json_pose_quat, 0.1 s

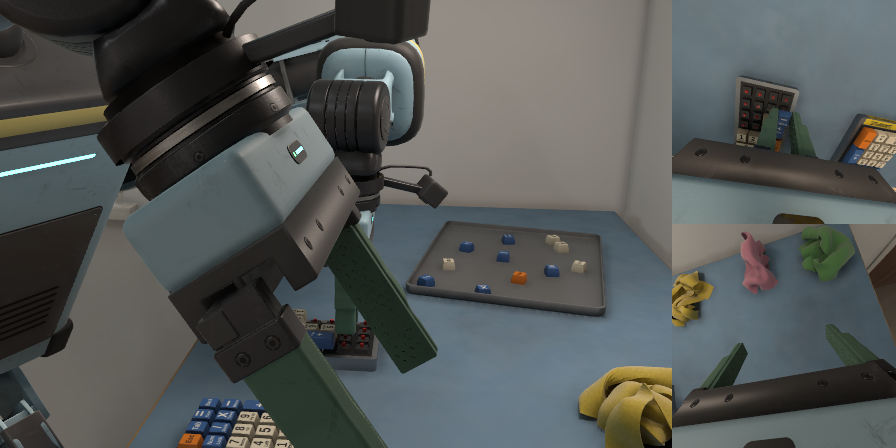R 690 -207 209, 52 22 -83, 39 -92 1, 110. L 447 165 53, 0 0 -100, 43 -90 0, 17. Base. Camera 805 -443 363, -50 82 -28, 85 52 1
{"right": {"position": [0.690, -0.207, 0.209], "rotation": [0.056, -0.936, -0.190, -0.290], "gripper": 0.110}, "left": {"position": [0.447, 0.165, 0.053], "rotation": [0.001, 0.976, 0.218, 0.000], "gripper": 0.017}, "base": [0.000, 0.000, 0.000]}

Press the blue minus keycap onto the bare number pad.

{"right": {"position": [0.690, -0.207, 0.210]}, "left": {"position": [0.446, 0.164, 0.050], "gripper": 0.011}}
